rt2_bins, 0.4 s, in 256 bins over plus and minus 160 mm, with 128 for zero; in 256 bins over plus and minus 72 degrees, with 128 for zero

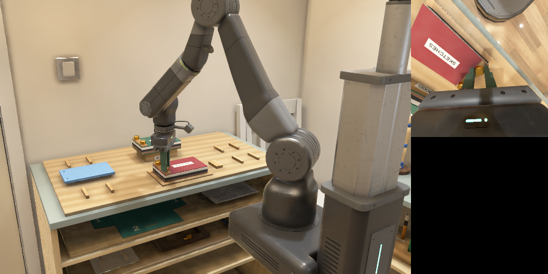R 484 175 68, 0 0 -100, -75 66 0, 21. Base. Camera -579 654 550, 82 -49 -31, -51 -86 1

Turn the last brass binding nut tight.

0 128 128 128 128 128 37 219 128 128 128
